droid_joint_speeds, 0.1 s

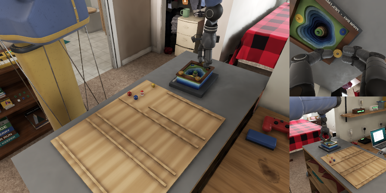R joints 92 -5 -111 64 -71 11 47, 852 195 937, 0 0 -100, -38 93 0, 24, tips 0 -24 158, 15 23 160, -15 22 160. Torso joints 808. Camera 953 -728 1438, -35 69 -63, 91 42 -4

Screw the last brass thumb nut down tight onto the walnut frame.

[0.23, -0.11, -0.45, 0.09, 0.36, 0.34, -1.72, 0.84, 0.000, 0.000, 0.000, 0.000, 0.000, 0.000, 0.000, 0.000, 0.000, -0.002]
